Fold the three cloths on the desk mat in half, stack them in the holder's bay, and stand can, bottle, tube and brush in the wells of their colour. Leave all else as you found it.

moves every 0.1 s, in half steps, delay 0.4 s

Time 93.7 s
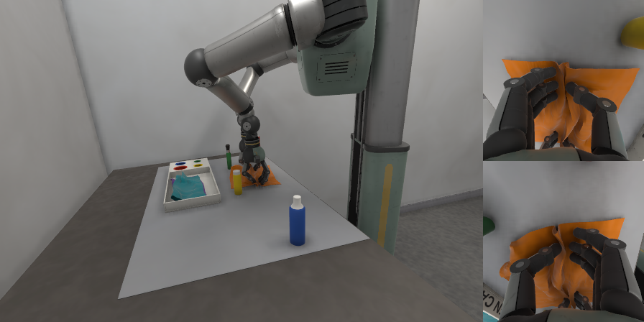C516 R506594524505600501600495505008t500489640i523523646m500515645r477516645e522478579 L509594481504600500400504495008t500511641i523483645m500486645r477485645e476486425

R495502498499500498500t500503499i500487497m500497499r500497499 L499500498t500497500i500503500r500504500
R495500498t500503499m500497499r500497499 L499498498499500498500t500497499i500504500m500504499r500503500
R496498500t500503499i500489497m500497499r500497499 Lt500496499i500504499m500505499r500503499
R499496498 L501496497i500504499r500503499
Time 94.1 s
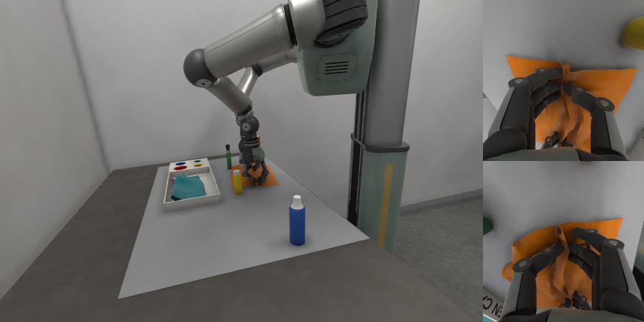C516 R506594524507600501600493505002t500492641i523522647m500512645r477513645e521478578 L509594481506600501400506495002t500508640i523488644m500488645r477488644e476486424

R501494497t500503499i500495499m500496499r500498500 Lm500505499
Rt500504499i500497500 Lt500496499i500503500r500503500
L502498499m500506499
Ri500498500m500495499r500498500 Li500502500
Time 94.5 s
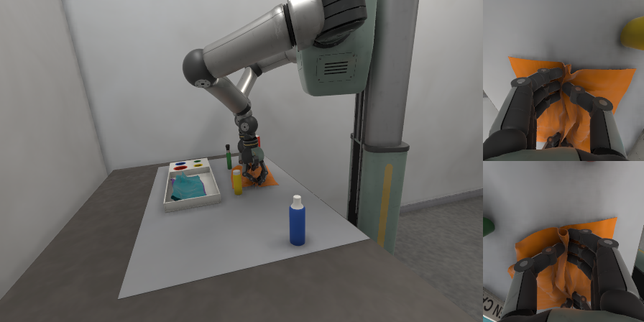C516 R505594524508600501600492505000t500494641i523511644m500512645r477510644e521477578 L509593481507600500400507495000t500506641i523490644m500488645r477491644e476486424

Rt500504498 Lt500495498i500503499m500507498r500502499
Rt500505498i500498500m500494499r500498500 Lt500494498r500503500
R502496499 L501496497
R502492499r500498500 L501492497i500502500r500502500
R501484497501500502500m500493498 L501486497501500502500m500508497r500502499
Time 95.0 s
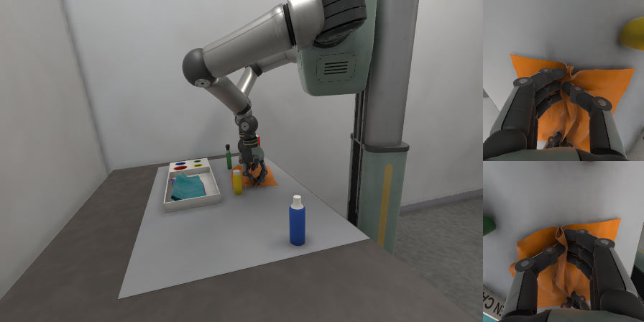C516 R505593524508600500600492505000t500494641i523508644m500512645r477508644e521477578 L509593481507600500400507495000t500506641i523493644m500489646r477493644e476485424

R501478497500500504500t500506498i500499500 L501478497502500504500t500494497i500502500r500502499
R501468497499500507500 L501468497500500506500t500493497e497474508
R504460498499500509500i500498500 L504460498499500509500
R502460499501500508500m500492498r500498500 L504462498499500507500
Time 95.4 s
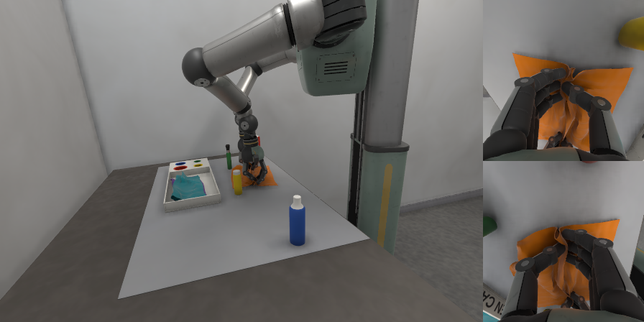C516 R505592524507600501600493505000t500494641i523507644m500512646r477507644e522476578 L509592481507600500400507495000t500506642i523495644m500488646r477494645e475485424

R502468499500500506500t500507497 L501468497499500507500i500501500r500502499
R501482497i500498500 L501482497m500509497
Rm500491497r500498499
Rr500498499
